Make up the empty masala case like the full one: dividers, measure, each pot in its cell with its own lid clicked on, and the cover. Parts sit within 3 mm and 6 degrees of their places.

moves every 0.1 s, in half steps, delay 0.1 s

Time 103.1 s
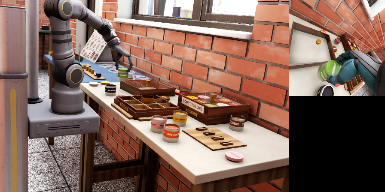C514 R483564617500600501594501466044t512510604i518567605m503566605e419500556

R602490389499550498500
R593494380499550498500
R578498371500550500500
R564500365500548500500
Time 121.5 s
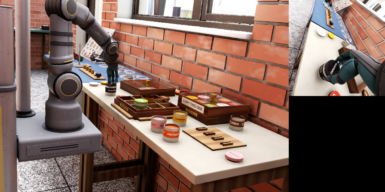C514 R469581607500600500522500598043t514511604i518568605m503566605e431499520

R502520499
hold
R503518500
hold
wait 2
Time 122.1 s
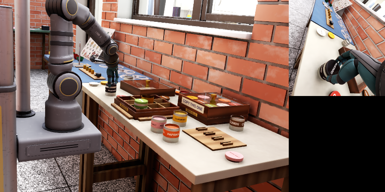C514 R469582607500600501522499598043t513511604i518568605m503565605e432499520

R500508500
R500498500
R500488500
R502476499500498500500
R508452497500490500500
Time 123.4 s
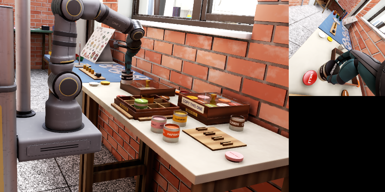C514 R490562596500600500486500599043t513511604i518568605m503566605e436499520

R630506426500454500500
R622512429500458500500
R611520438500462500500
R583530454500474500500
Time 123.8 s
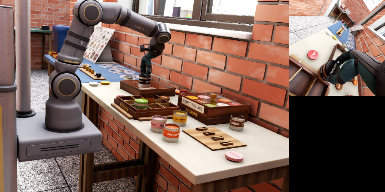C514 R512563583500600501460499591043t513511604i518568605m503566605e456503526

R555536469
R528532484499494498500
R511524492t503529493
hold
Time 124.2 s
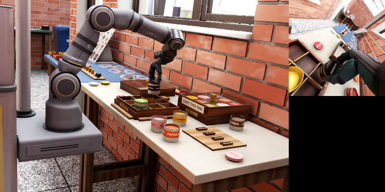C514 R519568580500600500454500589043t513511604i518568605m503566605e463506528

R500506500
hold
hold
hold
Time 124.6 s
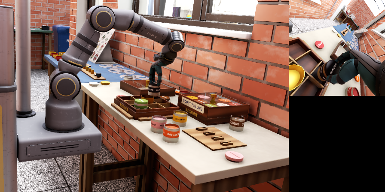C514 R519569580500600500454500589043t514511604i518568605m503566605e463506528

hold
R500518500500496503500
R501536502498494504500
R501552502496494505500
R501552502498496504500
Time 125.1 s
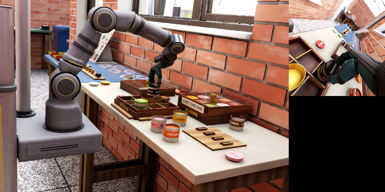C514 R519573580499600500452500588043t514511604i518568605m503566605e464507528

R500542500
R500526500
R500514500
hold
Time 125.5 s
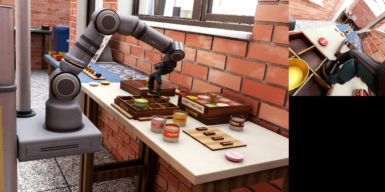C514 R519579580498600499451500587043t514511604i518568605m503566605e467508529

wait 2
Rt501515498i500490499m501495499
R502500499t500501500i500499500m500499500
Rt500499500i500501500m500501500
R500496497t500499500i500502500m500502500
R500488497t500499500i500502500m500502500
R498476501t500498500i500502500m500503500
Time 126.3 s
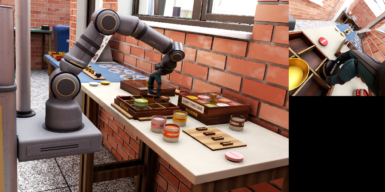C514 R519579580498600499451500587048t514508605i518570605m503568605e467508529

R493462508500506500500t500492500i500508500m500508500
R484454522500512500500t499493500m501508500
R467458542500526500500i500504500
R450468564502536499500t499499500
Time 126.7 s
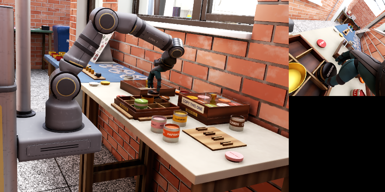C514 R517573582498600499454500589062t513502605i518578605m503575605e463506529

R436480582502546499500i500499500
R431488591502550499500
R426492595500552500500
R426494595500552500500
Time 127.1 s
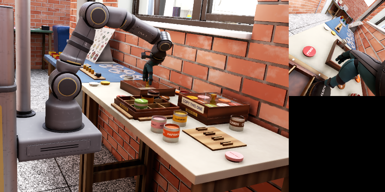C514 R509570592498600499473500596063t513501605i518577605m503576605e456503528

R424496596502552499500
R424496596502552499500
R424496596502552499500
R426496598502552499500
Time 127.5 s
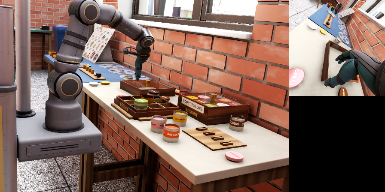C514 R497570608498600499502501600063t513502605i518577605m504576605e448501528

R426498598502552499500
R426498598502552499500
R426498598503552500500
R426500598504554499500
